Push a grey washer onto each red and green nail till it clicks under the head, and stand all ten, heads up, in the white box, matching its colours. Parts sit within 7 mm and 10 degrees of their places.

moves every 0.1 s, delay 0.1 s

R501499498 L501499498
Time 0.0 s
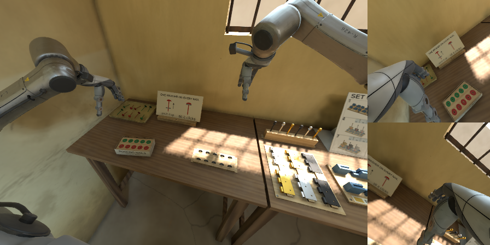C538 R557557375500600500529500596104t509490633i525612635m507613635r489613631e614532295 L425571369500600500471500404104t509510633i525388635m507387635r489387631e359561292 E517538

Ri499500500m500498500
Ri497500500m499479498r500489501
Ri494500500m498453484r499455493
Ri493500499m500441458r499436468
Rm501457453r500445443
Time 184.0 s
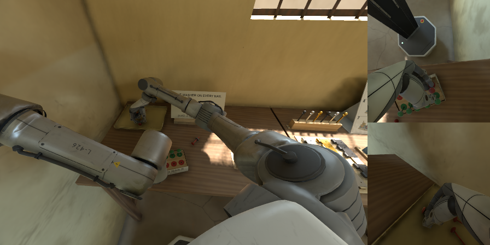C543 R437633392503598481401500483000t519545622i520557623m507547574r489543566e527588353 L467616317464560572473420554019t516467634i525432635m507432636r489456570e406523287 E466543

R500485499t500505498i500497499m500500497r500501498 L504479490
R500485498 L503479492
R500488498t500505498m500501498r500501499 L502484495
R500493499 L501492497
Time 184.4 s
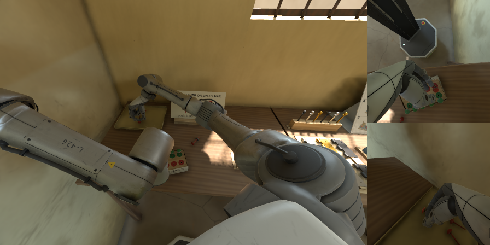C543 R437628392503598482401500483000t519545622i520557623m507547571r489544563e527587354 L468610313464560572473420554019t516467634i525432635m507432636r489456571e407518286 E466543

L500497499
hold
hold
hold
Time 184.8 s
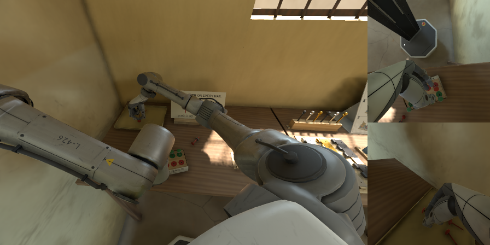C543 R437626393503598482401500483000t519545622i520557623m507548570r489545562e527586354 L469607313464560572473420554019t516467634i525432635m507432636r489456571e407516285 E466543

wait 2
R499499498
hold
R500498498
hold
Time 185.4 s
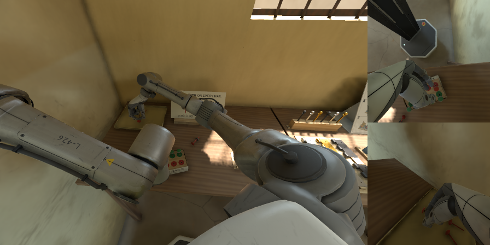C543 R437626392503598482401500483000t519545622i520557623m507548570r489545562e527586354 L469607313464560572473420554019t516467634i525432635m507432636r489456571e407516285 E466543

Lt500501500i500499500m500498500
R506499495 Lt499505500i500495500m500495500
R515498490 Lt499508500i500492500m500491500
R530497482499501500500 Lt498510500i500490500m500490500
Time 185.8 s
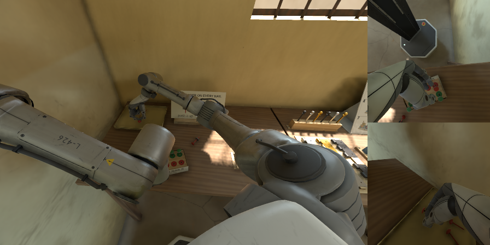C543 R439626391504598482401500483000t519545622i520557623m507548570r489545562e529587354 L469607313464560572473420554024t515469634i525429635m507429635r489456571e408516285 E466543

R545497475498502500500 Lt498511500i500489500m500489500
R554497470498503500500 L503499501500497498500t498511500i500489500m500489500
R557496468 L507498506499493496500
R557496468498502500500 L512497513499486492500
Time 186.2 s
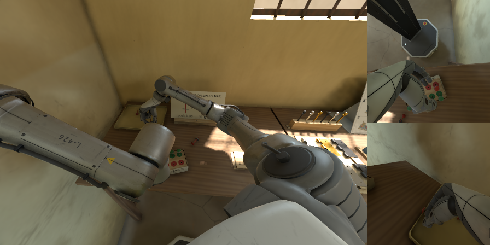C543 R457625381502598481401500487000t519545622i520557623m507548570r489545562e549593352 L469607314463561570470421553050t513482634i525416635m507416636r489456571e407516285 E466543

R556497469498502500500 L518497519499479488500
R555497469498503499500 L521496523499476486500
R556497469498503499500t500505498r500501499 L522496524499475485500
R557498468497502500500t500505498 L522497524499474484500
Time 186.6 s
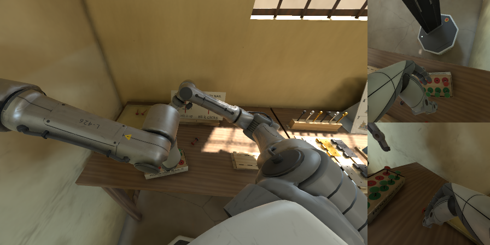C543 R481624368501598480400499491000t519545622i520557623m507548570r489545562e576596344 L477606322455569556443429541055t513485634i525414635m507413636r489456571e408520287 E466543

R557498468497502500500t500505498 L521497523499474485500
R556498468498502499500t500505497 L520499523499475485500
R556499468498502499500t500505497 L520501523500475485500
R556500468498502499500t500505497 L520504523500475484500
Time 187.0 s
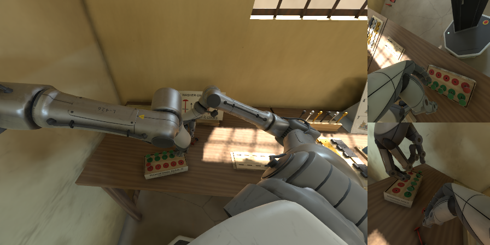C543 R505623355500598478400499494000t519545622i520557623m507548570r489546561e602591331 L486606332454581536417446515055t513485634i525414635m507413636r489456571e410527290 E466543

R556500469498502499500t500505497 L520506522500475484500
R556500469498502499500t500506497e544482450 L519509522499475485500
R557500469498503499500t500506497e538487445 L519512522499475485500
R557500469498503499500t500506497 L520514522500475485500
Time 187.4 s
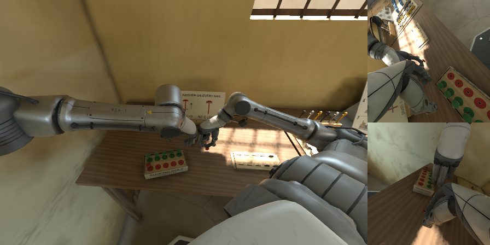C543 R525624344500597477400499497000t519545622i520556623m507548570r489546561e623583311 L493609340461590520408463487055t513485634i525414635m507413636r489456571e412538292 E466543

R557500468498502499500t500506497 L520517521500474485500
R557501468498502499500t500506497 L519519521500474484500e509535502
R556502469498502499500t500506497 L519520521500475484500e509536500
R557503469498502499500t500506497 L519519520500475485500
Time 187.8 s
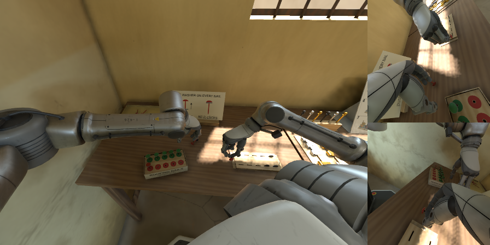C543 R552624330499597475400499502000t519545622i520556623m507548570r489546561e635579284 L503618351479598505416484449055t513485634i525414635m507413636r489456571e415551293 E466543

R557503469498502499500t500506497 L519517519500475485500
R557503469498502499500t500506497e501502440 L516513515500480488500
R555502469498502499500t499506497i500498499e492516444 L511508510501486491500
R546504474498502499500t499506497e487524457 L506504505501492495500
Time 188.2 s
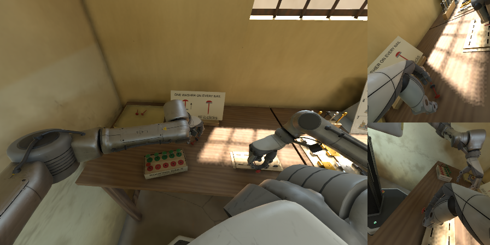C543 R576625317498596473400499505000t519545622i520556623m507548570r489546561e639578257 L511625358497600499435497424055t513485634i525414635m507413636r489456571e420565293 E466543

R533507481498501499500t499506498e489518473 L502501501
R518509490t499506498
R507509496t499506498
R502507498t499505497
